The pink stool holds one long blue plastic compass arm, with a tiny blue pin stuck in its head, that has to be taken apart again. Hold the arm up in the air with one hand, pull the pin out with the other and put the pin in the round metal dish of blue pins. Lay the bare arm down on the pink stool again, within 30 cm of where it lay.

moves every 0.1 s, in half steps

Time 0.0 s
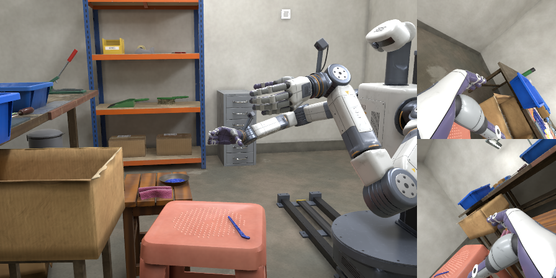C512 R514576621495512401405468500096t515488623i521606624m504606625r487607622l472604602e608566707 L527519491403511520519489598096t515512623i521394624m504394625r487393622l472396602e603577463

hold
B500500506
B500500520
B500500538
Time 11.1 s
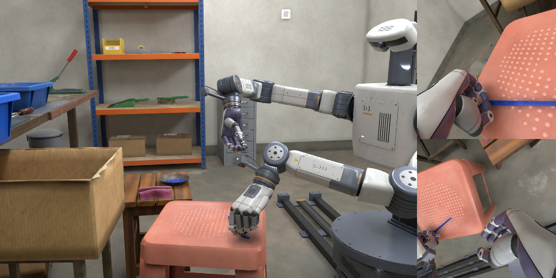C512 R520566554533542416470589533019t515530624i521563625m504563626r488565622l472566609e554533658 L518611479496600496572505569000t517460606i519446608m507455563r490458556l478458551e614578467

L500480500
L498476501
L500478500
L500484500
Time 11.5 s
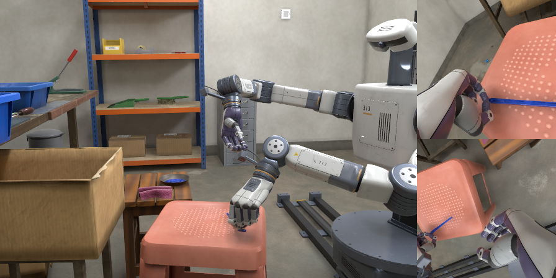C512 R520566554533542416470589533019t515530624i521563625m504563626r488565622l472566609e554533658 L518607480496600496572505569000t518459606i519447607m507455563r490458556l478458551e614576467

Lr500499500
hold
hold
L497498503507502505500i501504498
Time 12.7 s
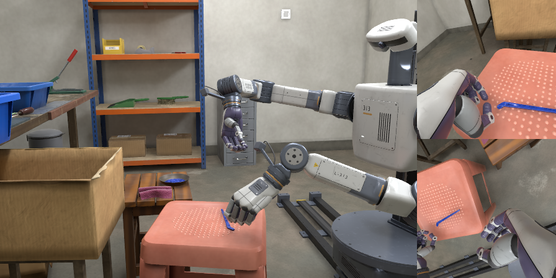C512 R520566554533542416470589533019t515530624i521563625m504563626r488565622l472566609e554533658 L514603485472592529579505561000t518464606i518443608m507457573r490460566l478461560e624584462

L498500501505502503500
hold
hold
L497500505493500495500
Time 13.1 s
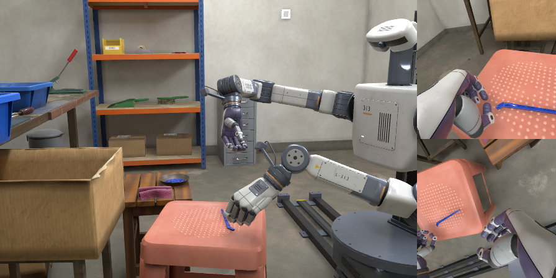C512 R520566554533542416470589533019t515530624i521563625m504563626r488565622l472566609e554533658 L514603485472591530579505561000t518464606i518443608m506457574r490460566l478461560e624584462

L494500511486500491500e477482507
L487500519480500486500e464474516
L486502520477500483500
L484502524473500481500
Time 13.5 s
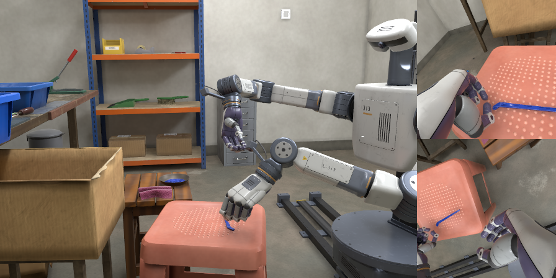C512 R520566554533542416470589533019t515530624i521563625m504563626r488565622l472566609e554533658 L512603488481597517580505560000t518464606i518443608m506457574r490460566l478461560e618580465

L486504526472500480500
L484508527472500480500
L486514523474498480500
L492520515484498488500
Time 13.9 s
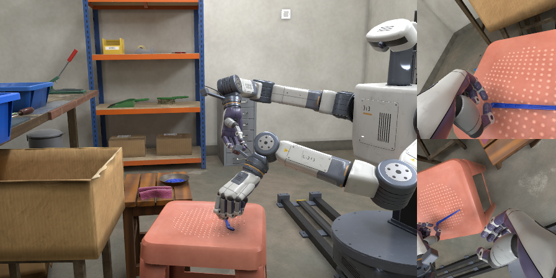C512 R520566554533542416470589533019t515530624i521563625m504563626r488565622l472566609e554533658 L510606492495600499580505560000t518464606i518443608m506457574r490460566l478461560e608575473

L497522505
L500518500497500500500
hold
hold
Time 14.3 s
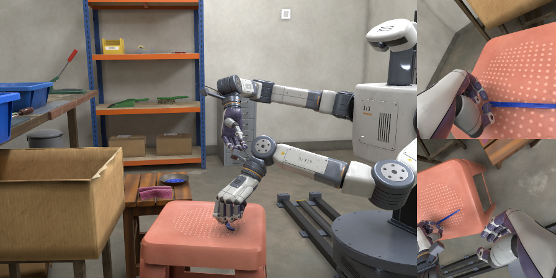C512 R520566554533542416470589533019t515530624i521563625m504563626r488565622l472566609e554533658 L510608492495600497580506560000t518464606i518443608m506457574r490460566l478461560e607576475

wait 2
L500502500
L500504500
L498506501502500499500
L497508500
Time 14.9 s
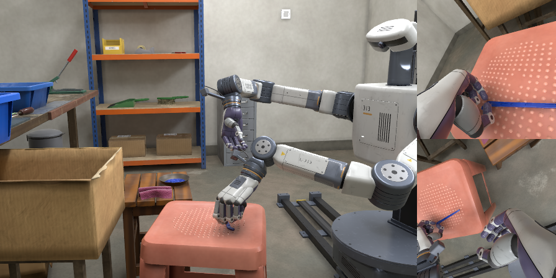C512 R520566554533542416470589533019t515530624i521563625m504563626r488565622l472566609e554533658 L510609492496600497580505560000t518464606i518443608m506457574r490460566l478461560e607576475

L497510500
L500510500
L500508500
L500506500
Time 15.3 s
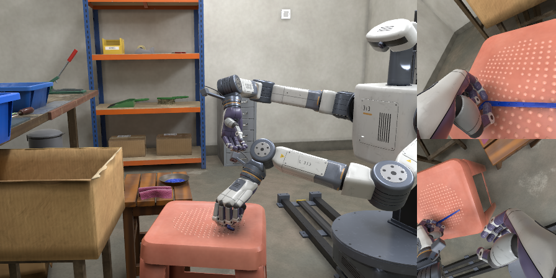C512 R520566554533542416470589533019t515530624i521563625m504563626r488565622l472566609e554533658 L509611492496600497580505560000t518464606i518443608m506457574r490460566l478461560e607577475

L500508500
L500508500
L500500500
hold
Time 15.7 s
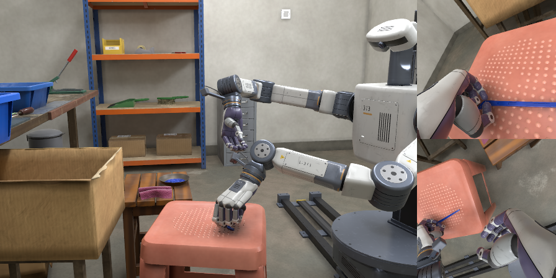C512 R520566554533542416470589533019t515530624i521563625m504563626r488565622l472566609e554533658 L509611492496600497580505560000t518463606i518443608m506457574r490460566l478461560e607577476

hold
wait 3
Lt500496500i501505500
hold
Lt500496500i500505500
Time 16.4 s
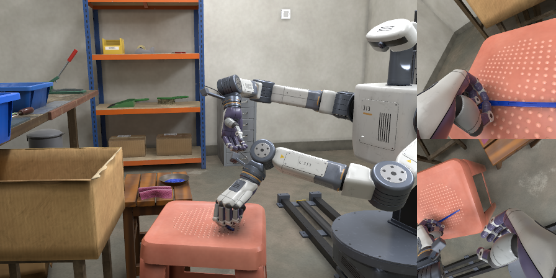C512 R520566554533542416470589533019t515530624i521563625m504563626r488565622l472566609e554533658 L509611492496600497580505560000t517460606i519446608m506457574r490460566l478461560e607577476

L500502500t500501500i499500500
L500504500t500499498i500502498r500500499l500500499
Lt501496497i501504497m501500497r500500497l501500497
L500504500t501496498
L500504500m500500497r500500497l501499497
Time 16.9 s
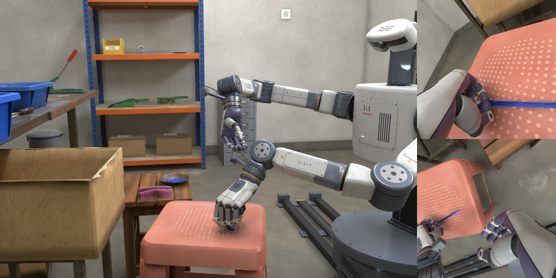C512 R520566554533542416470589533019t515530624i521563625m504563626r488565622l472566609e554533658 L509611492496600497580505560000t518461606i519446607m507457571r490460564l479461557e607577476

L500506500m500500497r500500497l501499498
Lm500500497l501500498
Lm500500497r500500497l500500498
hold
Lm500500497r500499497l500500498
